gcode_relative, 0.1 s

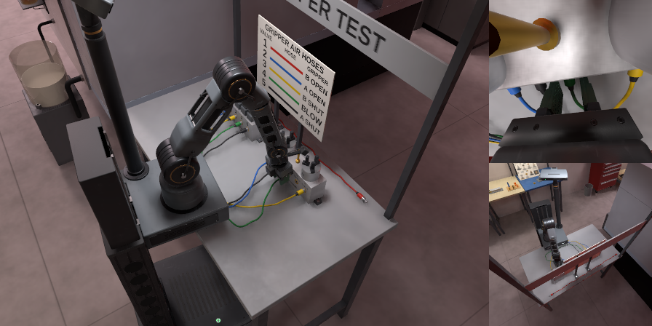R 424 -10 57, 18 3 -98, 14 -99 0, 31. Base. Camera -90 -847 1227, 27 61 -75, 91 -41 0

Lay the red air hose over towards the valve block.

G91 G1 X0.0 Y0.0 Z0.0 A0.0 B0.0 C0.0 S31.6
